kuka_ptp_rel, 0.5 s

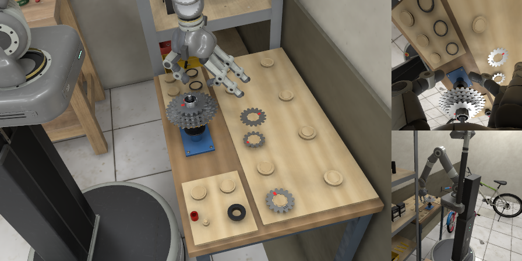R joints -29 27 -12 129 4 29 20, 445 122 917, -1 -1 -100, 94 -35 0, 50, tips 0 -38 161, 30 125 157, 0 35 162, -30 124 157. Torso joints 821. Base. Camera 507 -669 1567, -8 68 -73, 99 0 -11

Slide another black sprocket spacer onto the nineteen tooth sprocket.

PTP_REL {A1 -3.19, A2 9.56, A3 1.55, A4 -2.45, A5 10.40, A6 -7.95, A7 4.91}
GRIP(47.4)
SET_thumb({thumb_x 0.0, thumb_y 1.0, thumb_z -1.5})
SET_index({index_x 0.0, index_y 0.9, index_z -0.4})
SET_middle({middle_x 0.0, middle_y 0.9, middle_z 0.1})
